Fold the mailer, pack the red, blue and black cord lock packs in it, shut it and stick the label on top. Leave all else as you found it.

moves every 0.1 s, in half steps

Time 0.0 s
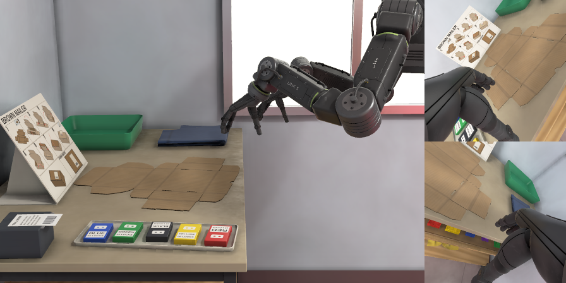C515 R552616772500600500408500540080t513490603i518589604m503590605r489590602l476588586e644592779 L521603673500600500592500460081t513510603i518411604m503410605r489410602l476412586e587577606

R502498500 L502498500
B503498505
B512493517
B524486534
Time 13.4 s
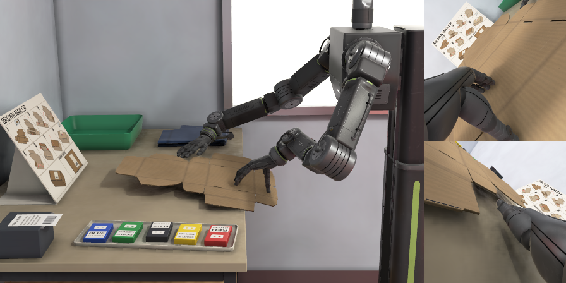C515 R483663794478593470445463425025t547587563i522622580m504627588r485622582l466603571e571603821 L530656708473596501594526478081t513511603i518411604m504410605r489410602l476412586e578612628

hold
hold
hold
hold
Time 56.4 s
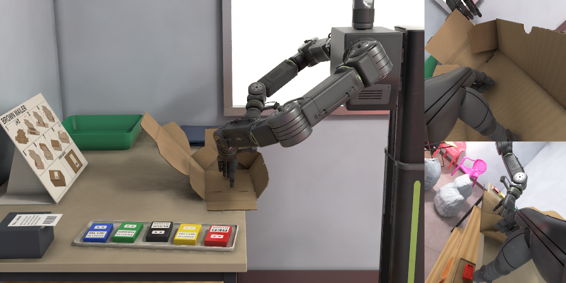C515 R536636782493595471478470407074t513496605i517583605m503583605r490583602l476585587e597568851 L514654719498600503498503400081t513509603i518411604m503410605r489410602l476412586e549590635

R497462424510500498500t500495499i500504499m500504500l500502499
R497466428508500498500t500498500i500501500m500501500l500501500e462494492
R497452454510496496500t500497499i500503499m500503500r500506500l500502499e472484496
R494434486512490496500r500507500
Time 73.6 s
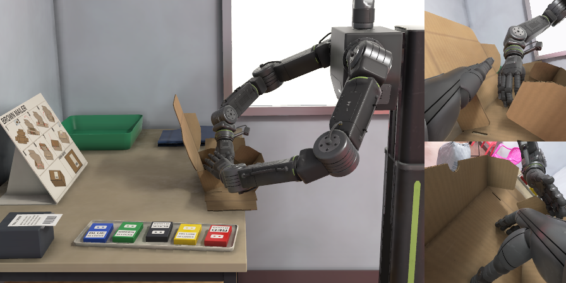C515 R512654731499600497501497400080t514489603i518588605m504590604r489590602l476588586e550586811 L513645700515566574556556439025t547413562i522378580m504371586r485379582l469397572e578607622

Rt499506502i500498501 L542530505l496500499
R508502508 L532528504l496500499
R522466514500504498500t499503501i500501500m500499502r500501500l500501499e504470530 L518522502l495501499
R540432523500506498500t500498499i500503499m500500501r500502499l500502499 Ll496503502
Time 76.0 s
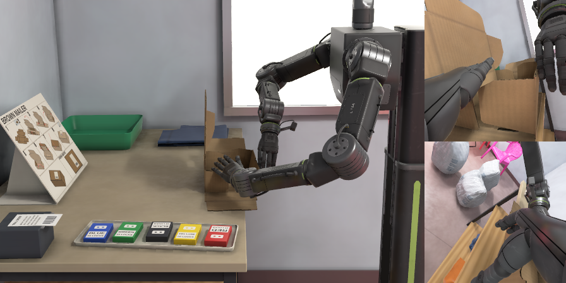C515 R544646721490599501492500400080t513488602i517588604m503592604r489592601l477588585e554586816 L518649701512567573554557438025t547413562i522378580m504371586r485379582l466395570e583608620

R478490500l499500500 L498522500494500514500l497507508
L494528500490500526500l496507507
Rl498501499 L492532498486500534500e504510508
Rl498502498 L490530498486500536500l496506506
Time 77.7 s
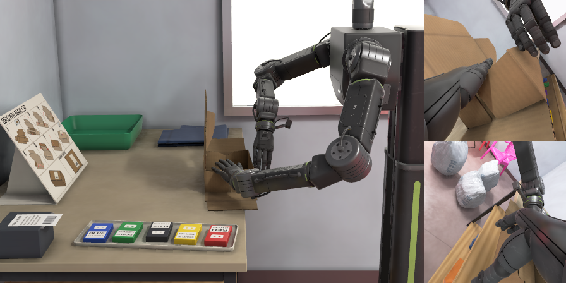C515 R542645721491600501492500400080t513488602i518589604m503592604r489592601l477588586e553585816 L514653699486576563532564430025t545412562i522378580m504371586r485379582l467398573e586610621

Lt504503503l501500500
Ll501500500
Lt504503503l500500499
R504498506t500502501i500499500m500498501r500498501l499500500 Lt503504503
R520488534500504498500t500505501i500497501m500499500 Lt504504503l499500499
R535474566498512498500t500501501i500501500m500498501 Lt503504504l499500498
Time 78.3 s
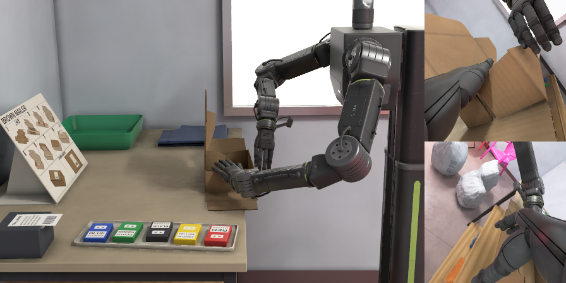C515 R543644724491600501491500400080t513491603i517586605m503590605r489591602l477586587e554584818 L514653699487576563533564430026t546413563i522378580m504371586r485379582l468398573e585610621

R533454584492522496500i500503499 Lt505503503l498500498
R519436586484532496500 Ll498500498
R503424580478538494500 Ll498500498
R493422576478540494500 Ll498500497
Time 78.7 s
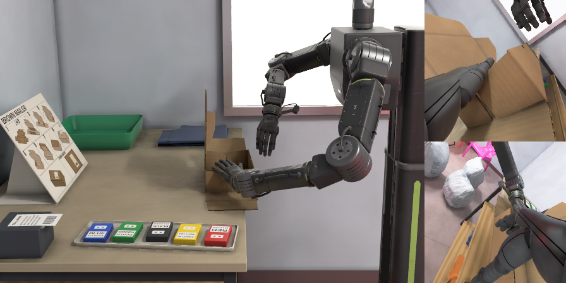C515 R546633739493599493472491404080t513489603i517589604m503589605r489590602l477586587e567579834 L514653699487576563533564430026t548413563i522378580m504371586r485379582l467397572e586610621

R481434566478542496500 Lt502503503l498499497
R469450556482542502500 Ll499499496
R457466545484544506500 Ll500498496
R451474539486544508500 Lt502502503l500500499
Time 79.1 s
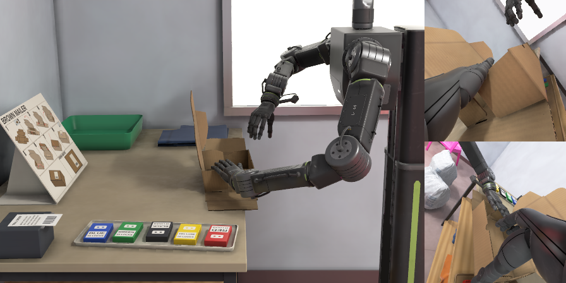C515 R541625748489598484450481416080t513489603i517589604m503589605r489590602l477586587e580574844 L514653699487576563533564430026t547413562i522378580m504371586r485379582l465396568e585610621

R448476537486544510500
R446478535486544510500 Lt501502503l501501502
R438480533488544510500 Lt501503503
R428484529488544510500 Lt501503504
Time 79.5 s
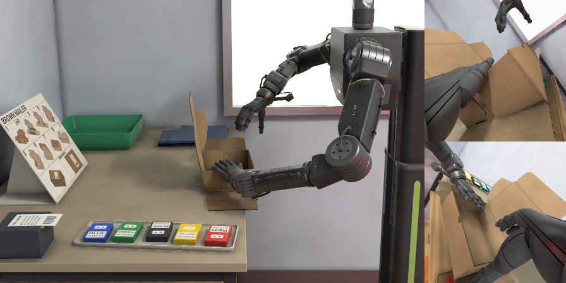C515 R531621754480596480431472433080t513489603i517589604m503589605r489590602l477586587e585574846 L514653699487576563533564430025t547413562i522378580m504371586r485379582l466396569e585610621

R414486527492544510500e486516490 Lt501503504l501501502
R406490525494540510500e474516484 Lt501503504
R416494525496528506500 Ll500501502
R434500525 Lt501502503l500501502
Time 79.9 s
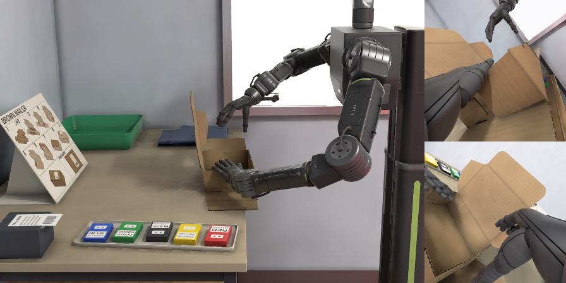C515 R516620758472594481420466450080t513489603i517589604m503589605r489590602l477586587e582577844 L514653699487576563533564430026t546413563i522378580m504371586r485379582l467396569e585610621

R450502525500506502500 Lt501502503
R456502525 Lt502502503l500502503
R456502525
R456502527 Lt502503503
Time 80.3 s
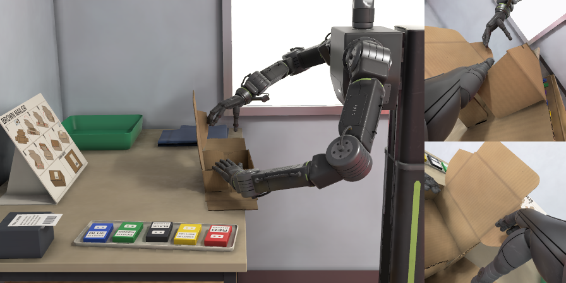C515 R508620763471594482420466451080t513489603i517589604m503589605r489590602l477586587e581576844 L514653699487576563533564430025t547413563i522378580m504371586r485379582l467397571e586610621

R456504527 Lt500502503l499501502
R456502527 Lt501503503l499502502
R458504525l499502499
R460502525l500502499 Lt503502502l499503503
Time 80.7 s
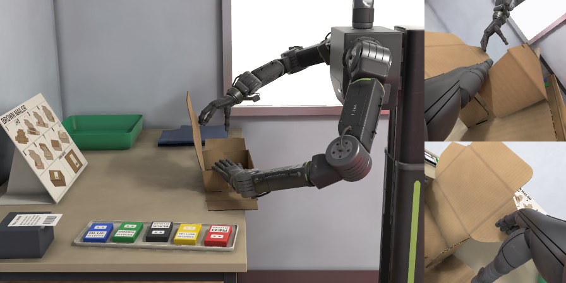C515 R500621768471594482420466451080t513489603i517589604m503589605r490590602l476587586e580574843 L514653699486576563533564430025t544413563i522378580m504371586r485379582l466396570e586610621

R472502518 Ll499502503
R488500508
R520498496 Ll500503504
R546496489 Ll500504505
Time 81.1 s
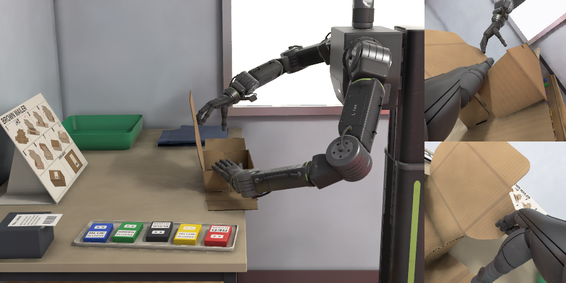C515 R500621769471594482420466451080t513489603i517589604m503589605r489589602l477588586e579574843 L514653699486576563532564430025t547413562i522378580m504371586r485379582l467395570e586610621

R564496485 Lt502503502
R570498491500496500500r500502499 Ll499504504
R564504527502484498500r500501500 Ll498505505
R555510565502470496500
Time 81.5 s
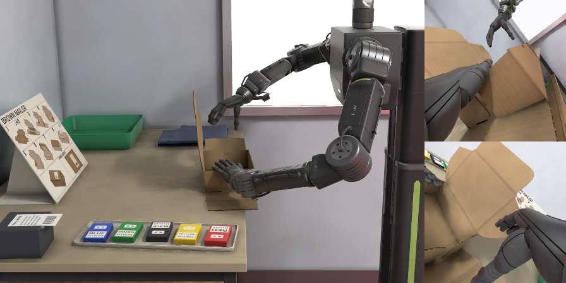C515 R511621770472594482422466447080t513489603i517589604m503589605r489591602l477588586e586573847 L514653699486576563532564430025t544412562i522378580m504371586r485379582l468397572e586610621

R543512583502466496500r500499500 Lt507504503l497503502
R531508580500470498500 Lt508504502l497502502
R521508572500474500500 Lt506504502
R521508572500474500500 Lt504503502l498502502
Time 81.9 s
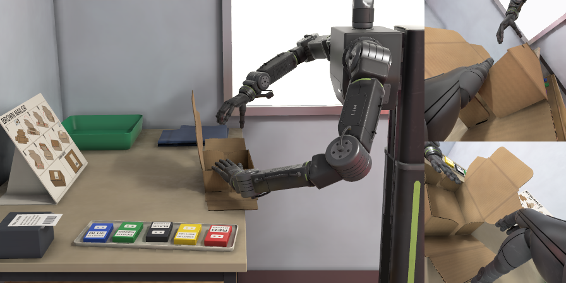C515 R517623783477595478433468433080t513489603i517589604m503589605r489590602l477588586e596563851 L514653699486576563532564430026t546413562i522378580m504371586r485379582l466396571e586610621

R523510578500470498500 Lt503502503
R529510584500466498500 Lt503502503
R531514588500460498500
R529522590500458500500 Lt502503503
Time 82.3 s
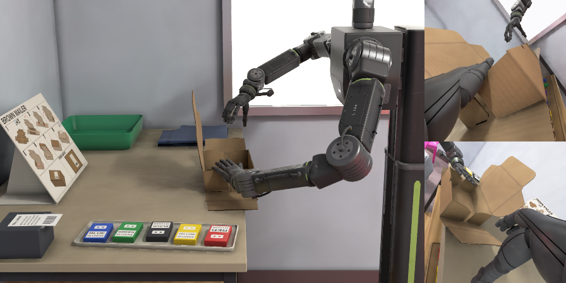C515 R522625798483595474447469421080t513489603i517589604m503589605r489590602l477588586e602561852 L514653699486576563532564430025t547412562i522378580m504371586r485379582l466398572e586610621

R521548572498456502500 Lt503503503
R513578548496454502500
R508598526496454502500 Ll500502502
R504606512496458502500
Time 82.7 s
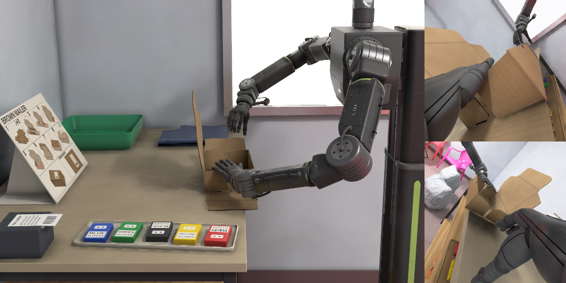C515 R525638806489594468471466411080t513489603i517589604m503589605r489590602l477588586e598566851 L514653699486576563532564430026t547413562i522378580m504371586r485379582l466398572e586610621

R504592482498470500500e440550477
R503574452e456542479
R503544450 Lt503503503l499502502
R502522468
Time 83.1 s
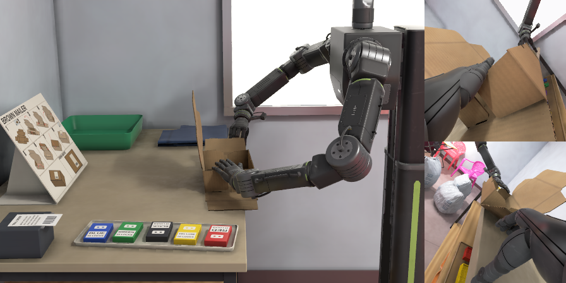C515 R526650801493594466480466408080t513489603i517589604m503589605r489590602l477588586e589574847 L514653699486576564532564430026t548413562i522378580m504371586r485379582l466398572e586610621

hold
hold
hold
Ll500501502
Lt502503503
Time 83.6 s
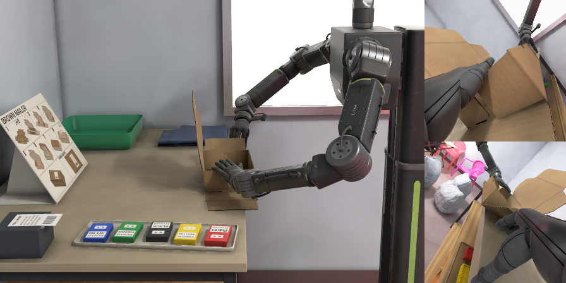C515 R526650800493594467479466408080t513489603i517589604m503589605r489590602l477588586e589574847 L514653699486576563532564430026t548413562i522378580m504371586r485379582l467397572e586610621

R498498498 Ll500501501
Lt502503503l499501501
Ll498501501
R498500498 Lt502503503
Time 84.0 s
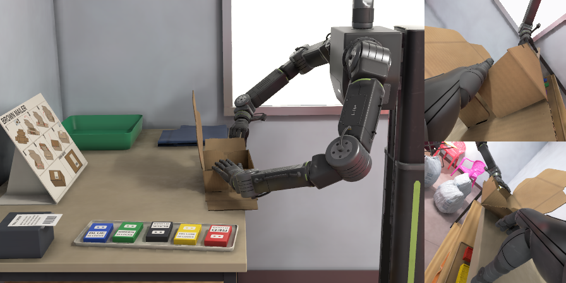C515 R525650800493594467479466408080t513489603i517589604m503589605r489590602l477588586e589574847 L514653699486576563533564430026t545413563i522378580m504371586r485379582l467396570e586610621

hold
Lt502502503
R500498498 Lt504503502
R500496496t500502500i500499500m500499500r500499500l500499501 Ll498502503
R498480484502498500500t500505501i500497501
R496462470504494500500t500501500i500499500m500498500r500498500 Lt502502503l498503504
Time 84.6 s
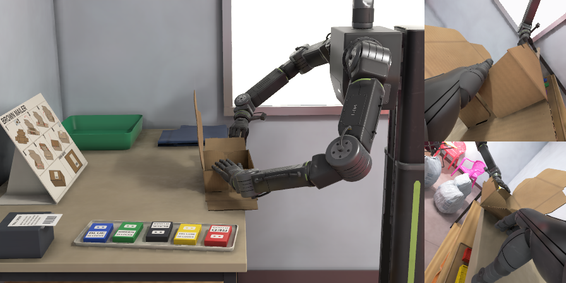C515 R525648798493594467480466408080t513492604i517585606m503589605r489589602l477587586e589574847 L514653699486576563532564430025t545413563i522378580m504371586r485379582l467395570e586610621

R495448458506492500500t500501501i500501500m500498500r500498500l500499501 Lt503502502l498505505
R493442452506492498500t500501501i500501500m500498500r500497500l499500500 Ll498505505
R493440450506492498500i501500500m500497500l500498501 Lt504503502
R493440450506492498500t500504501i501500500r500497500 Lt505504502l498502501
